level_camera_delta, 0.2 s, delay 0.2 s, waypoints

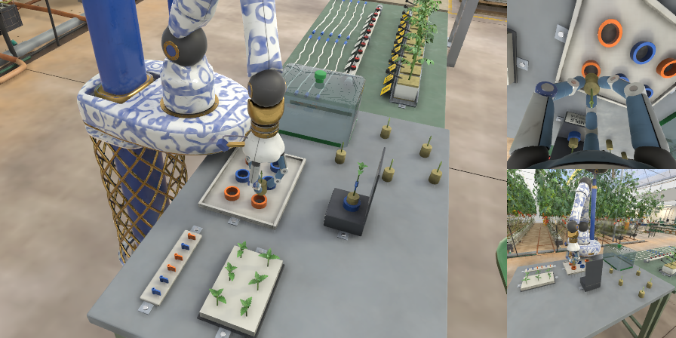R 36 644 709, 0 100 1, 43 0 90, 22, tips 0 -19 146, 16 10 146, -16 9 146. Base. Camera 719, 2 65 76, 100 -3 0

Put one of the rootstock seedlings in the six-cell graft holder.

R497511499499501500485t500502499i497498499m502499499 B501500500
